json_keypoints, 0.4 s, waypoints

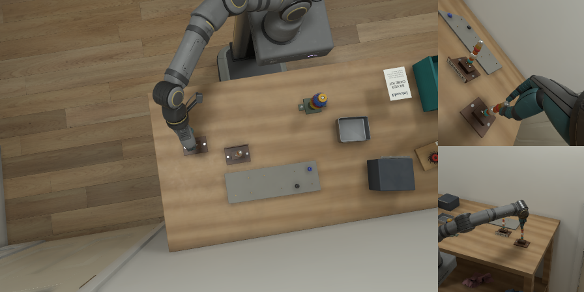R 457 -395 133, 0 0 -100, 99 12 0, 8, tips 13 25 106, 13 53 106, 6 38 58. Base. Camera 579 -324 1011, -11 2 -99, 16 99 0
{"arm": {"points": [456.9, -395.1, 253.3, 442.8, -396.8, 133.4, 470.2, -393.6, 133.3], "thumb": [13.1, 25.4, 105.5], "index": [12.6, 53.2, 106.3], "middle": [5.7, 38.0, 58.5]}, "base": [0.0, 0.0, 0.000]}

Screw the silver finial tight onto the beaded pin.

{"arm": {"points": [456.8, -394.9, 254.2, 445.8, -396.3, 134.3, 466.8, -394.0, 134.2], "thumb": [1.2, 30.6, 105.4], "index": [24.1, 48.2, 106.1], "middle": [5.7, 37.9, 57.7]}, "base": [0.1, 0.7, 0.000]}
